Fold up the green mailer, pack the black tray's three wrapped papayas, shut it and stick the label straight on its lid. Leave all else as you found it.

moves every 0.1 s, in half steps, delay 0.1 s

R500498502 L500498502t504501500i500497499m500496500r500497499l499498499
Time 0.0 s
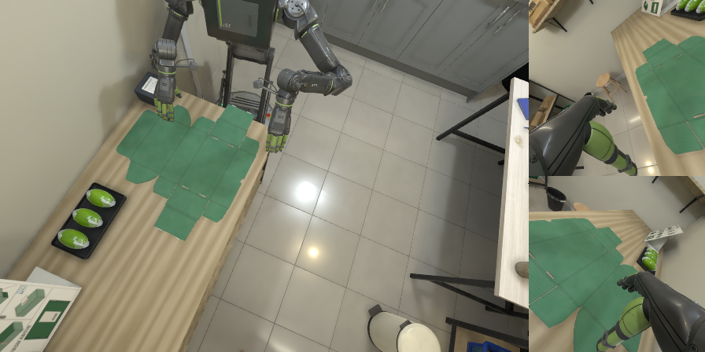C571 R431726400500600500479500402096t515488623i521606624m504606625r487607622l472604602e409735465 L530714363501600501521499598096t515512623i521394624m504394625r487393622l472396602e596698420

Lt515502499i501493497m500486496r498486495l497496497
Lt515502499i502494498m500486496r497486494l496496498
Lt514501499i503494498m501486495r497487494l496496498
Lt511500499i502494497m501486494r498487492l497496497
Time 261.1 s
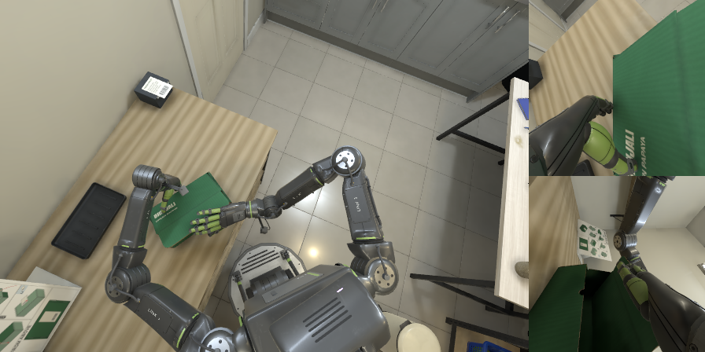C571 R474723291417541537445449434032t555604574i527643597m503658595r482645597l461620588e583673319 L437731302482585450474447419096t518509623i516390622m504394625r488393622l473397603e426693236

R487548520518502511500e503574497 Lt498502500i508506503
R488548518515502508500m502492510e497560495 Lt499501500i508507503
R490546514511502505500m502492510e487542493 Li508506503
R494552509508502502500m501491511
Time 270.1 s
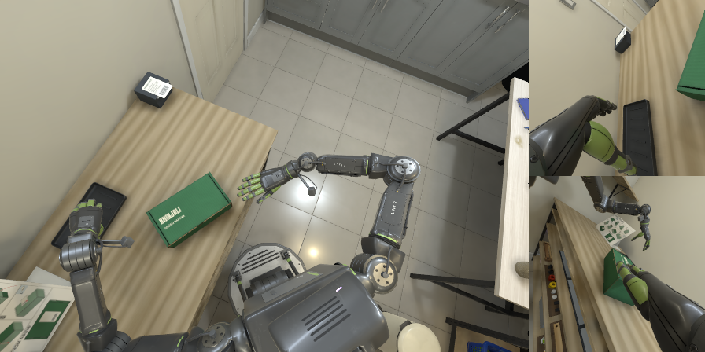C571 R522734312468594488413465466029t555604574i527644597m505653602r482644597l460623585e627673313 L387713278462592496518503402096t515512623i521395624m504394625r488393622l473397603e418701190

L553496478502472509500e551602568
L575490479503466511500e570608595
L561490486502474509500e556570575
L530492495499488504500e524524537
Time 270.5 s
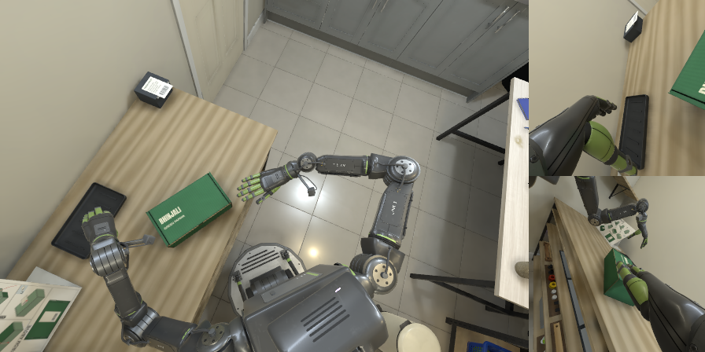C571 R522733312468594488413466466029t555604574i527644597m505653602r482644597l460623585e627673313 L397713273457590491537508407096t515512623i521395624m504394625r488393622l473397603e429722202

hold
R499498498
hold
hold
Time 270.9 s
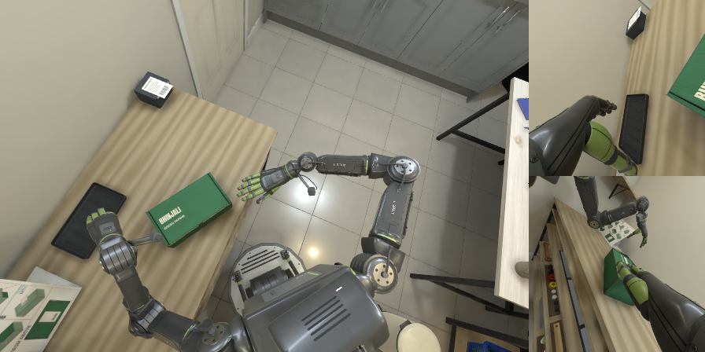C571 R522733312468594488413466466029t555604574i527644597m505653602r482644597l460623585e627673313 L399712272457589489540508409096t515512623i521395624m504394625r488393622l473397603e433725206

hold
R502498500 L502500500
hold
L500498498
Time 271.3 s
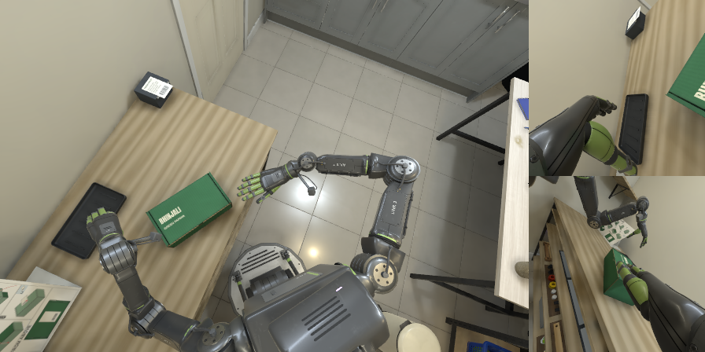C571 R522733313468594488413465466029t555604574i527644597m505653602r482644597l460623585e627673313 L399712273457589489539507408096t515512623i521395624m504394625r488393622l473397603e433725206

hold
hold
B500499499
B502493496
B505483491
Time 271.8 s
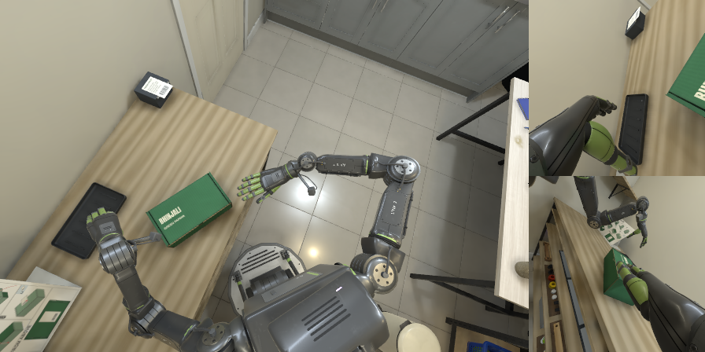C571 R523733313468594488413466466029t555604574i527644597m505653602r482644597l460623585e627673313 L399712273457590489539507408096t515512623i521395624m504394625r488393622l473397603e433725206

B509473486
B511464481
B514455476
B515448472
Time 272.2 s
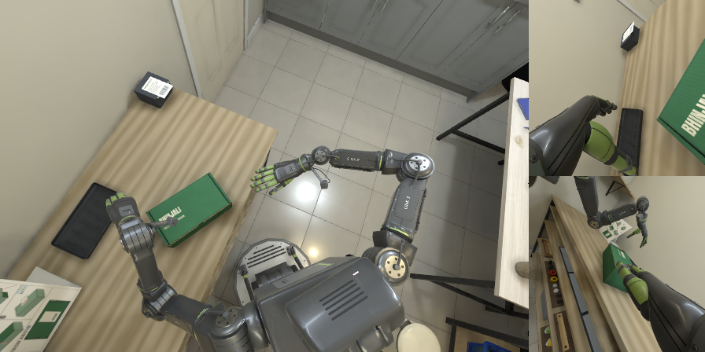C571 R538734322467594489411466470029t555604574i527644597m505653602r482644597l460623585e640673316 L412712288456590491535507407096t515512623i521395624m504394625r488393622l473397603e441725218

B517443469
R501498496 B517439466
B518436465
B518435464
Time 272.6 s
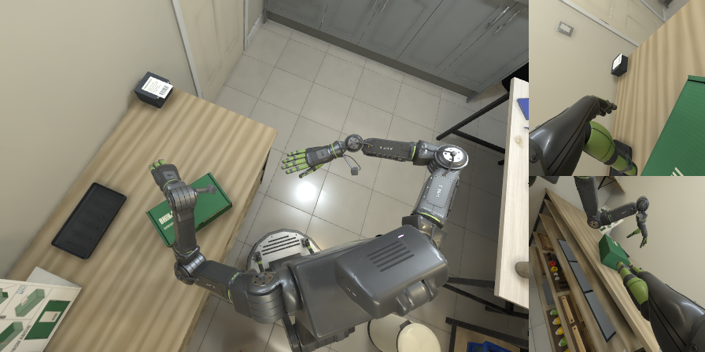C571 R569734339466594492409466479029t555604574i527644597m505653602r482644597l460623585e669673323 L441712317456590495526507404096t515512623i521395624m504394625r488393622l473397603e462725244

B519434465
B518436465
B517440468
B516445470
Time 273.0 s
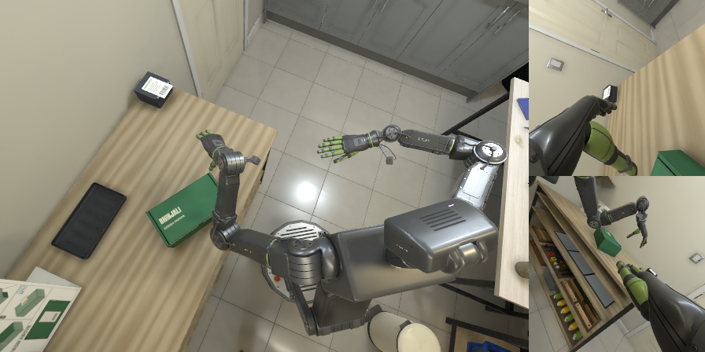C571 R606734354466594496407465488029t555604574i527644597m505653602r482644597l460623585e703673328 L477712346455589500515507401096t515512623i521395624m504394625r488393622l473397603e489725270

B515452474
B512460478
B510468482
B507477487
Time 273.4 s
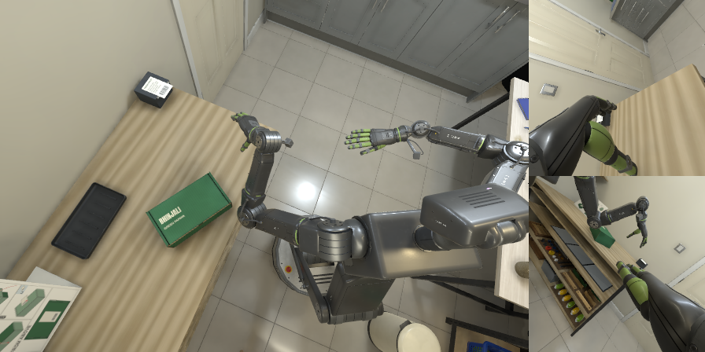C571 R635734363465594499406465496029t555604574i527644597m505653602r482644597l460623585e734673329 L506712365455589503507507401096t515512623i521395624m504394625r488393622l473397603e515725291

B504487493
B503497497
B509505494
B520511486
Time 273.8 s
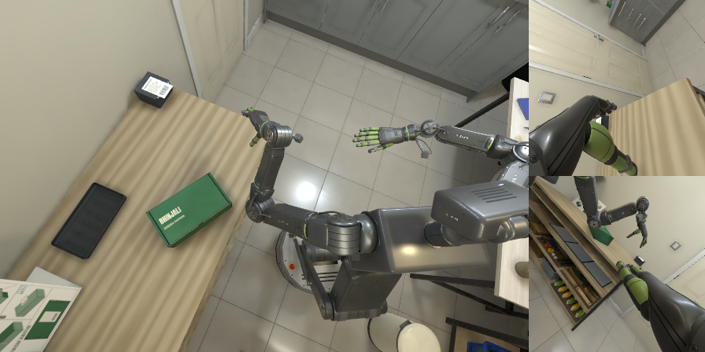C571 R640733364465594500406465498030t555604574i527644597m505653602r482644597l460623585e737673329 L510712369455589505506508400096t515512623i521395624m504394625r488393622l473397603e518725296

B533516477
B543520471
B550523467
B552525465
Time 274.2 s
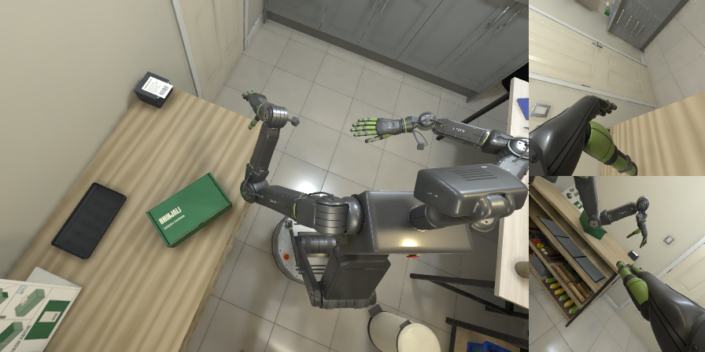C571 R639733377465594502406465504029t555604574i527644597m505653602r482644597l460623585e735673334 L510712391456589508499508400096t515512623i521395624m504394625r488393622l473397603e514725313

B551525465
B548523467
B542520471
B533516478
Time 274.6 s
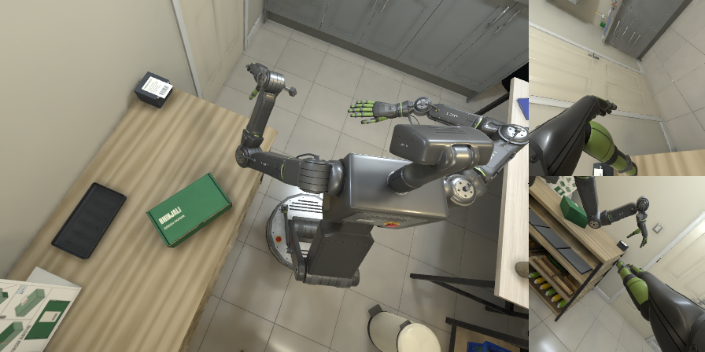C571 R639734399466594505407466515029t555604574i527644597m505653602r482644597l460623585e730673346 L513713428457590512487507401096t515512623i521395624m504394625r488393622l473397603e509725353

B521511485
B509505493
hold
hold
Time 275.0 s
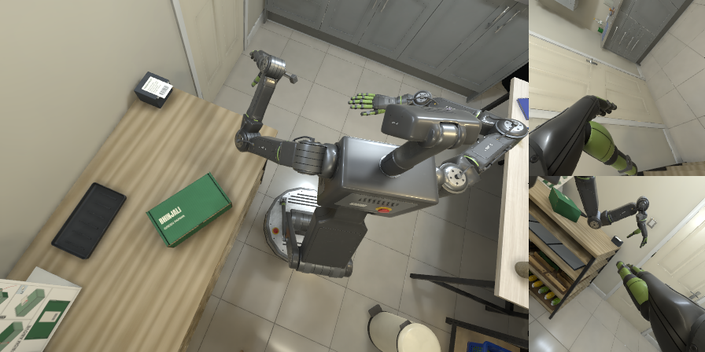C571 R640734405466594506408466517029t555604574i527644597m505653602r482644597l460623585e730673348 L515713437457590513485507401096t515512623i521395624m504394625r488393622l473397603e508725362

hold
hold
hold
hold
